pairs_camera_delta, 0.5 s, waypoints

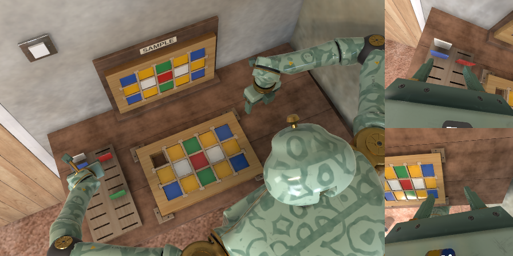R 219 -81 1310, 1 42 91, 84 -50 22, 72. L -363 137 1352, -22 -15 96, 88 -45 13, 72. Base. Camera 1384, -2 -42 -91

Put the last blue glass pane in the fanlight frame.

R: position x=+0 y=+0 z=+0 | L: position x=-36 y=+9 z=+51 rotation rx=+2.3 ry=-2.1 rz=+5.7 | base forward=+0 left=+0 turn_left=+0.0
